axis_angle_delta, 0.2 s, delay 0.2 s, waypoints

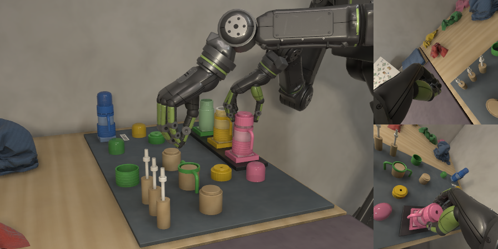R 371 -144 143, 0 -3 -100, 88 -48 2, 46, tips 15 14 124, 21 76 125, 4 76 125, -13 66 121, -28 70 109. L 680 179 216, 0 -1 -100, -98 17 0, 0, tips 15 -41 124, 22 -51 126, 4 -50 125, -12 -51 121, -28 -53 110. Base. Camera 939 912 470, -34 -90 -28, -94 35 -1

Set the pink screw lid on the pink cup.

right position: -0.2 0.0 -0.2; rotation: -0.52 0.20 -0.83 1.1; gripper: 3.2; thumb: 0.4 4.0 -1.2; index: -0.1 -2.3 -0.6; middle: 0.1 -1.4 -0.4; ring: 0.0 -0.2 0.0; little: 0.0 0.0 0.0
left position: 0.0 -0.1 -0.1; rotation: 0.33 -0.51 -0.79 0.5; gripper: 0.0; thumb: 0.0 -0.4 -0.1; index: 0.0 0.3 -0.1; middle: 0.0 0.0 0.1; ring: 0.0 0.0 0.0; little: 0.0 0.0 0.0
base: 0.0 0.0 0.0
